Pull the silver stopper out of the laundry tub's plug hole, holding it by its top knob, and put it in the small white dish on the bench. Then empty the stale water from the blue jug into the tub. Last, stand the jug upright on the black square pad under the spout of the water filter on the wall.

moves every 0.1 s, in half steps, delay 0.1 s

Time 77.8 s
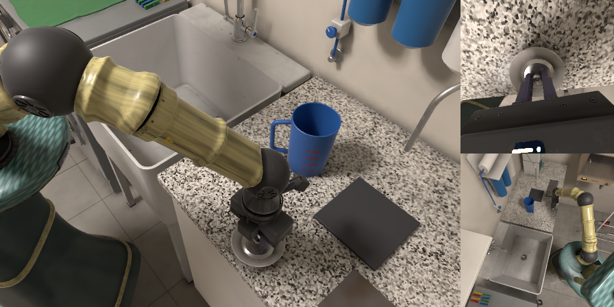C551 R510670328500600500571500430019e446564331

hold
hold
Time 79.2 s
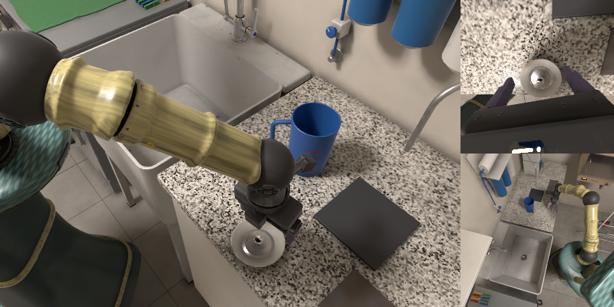C551 R515658335510597522579506438098e441562322

R527484531530486483500
R529484528530486483500
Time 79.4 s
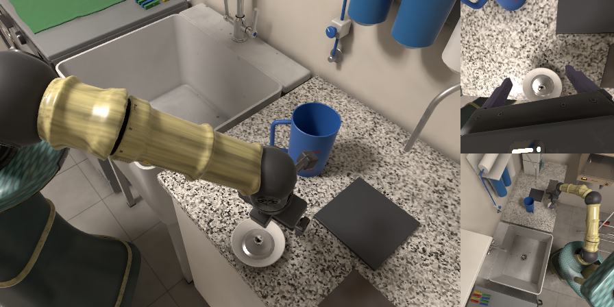C551 R518656338514593533582508443108e440566317

R529484528530486483500
R527486531531486485500
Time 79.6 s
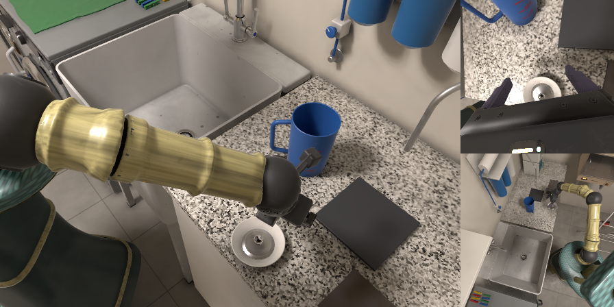C551 R522655341517588544585509449108e440570313

R524484534530486483500
R524484532530486483500
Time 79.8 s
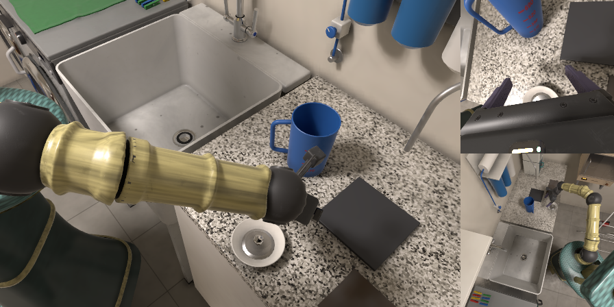C551 R524653346519581555589509455108e440576309

R529486528530486483500
R530486526530486483500
